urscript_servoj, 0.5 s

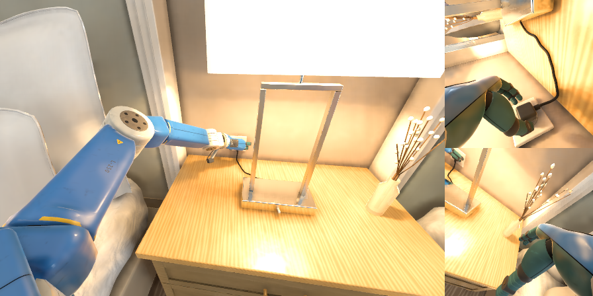R joints 23 93 -1 121 82 -76 39, 499 -353 198, 0 0 -100, 100 0 0, 96, tips 15 -12 123, 21 106 124, 4 106 125. L joints 91 50 -117 62 70 9 -23, 839 233 69, 84 21 -50, -24 97 0, 50, tips 15 -14 124, 21 -79 125, 4 -80 125. Torso joints 446. Base. Head 22 31. Camera 137 32 500, 79 32 -52, 37 -93 0
servoj([0.4010, 1.6242, -0.0192, 2.1109, 1.4248, -1.3324, 0.6768]) # right
rq_move(0) # right
set_thumb([0.015, -0.012, 0.123]) # right
set_index([0.021, 0.106, 0.124]) # right
set_middle([0.004, 0.106, 0.125]) # right
servoj([1.5922, 0.8706, -2.0424, 1.0891, 1.2284, 0.1646, -0.4059]) # left
rq_move(122) # left
set_thumb([0.015, -0.014, 0.124]) # left
set_index([0.021, -0.079, 0.125]) # left
set_middle([0.004, -0.080, 0.125]) # left
set_torso([0.446])
set_base([0.000, 0.000, 0.0000])
set_head([0.3814, 0.5490])

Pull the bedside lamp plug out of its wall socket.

servoj([0.4030, 1.6235, -0.0211, 2.1103, 1.4250, -1.3327, 0.6766]) # right
servoj([1.6024, 0.8148, -2.1203, 1.0074, 1.1990, 0.2185, -0.3075]) # left
set_base([0.000, 0.000, -0.0001])
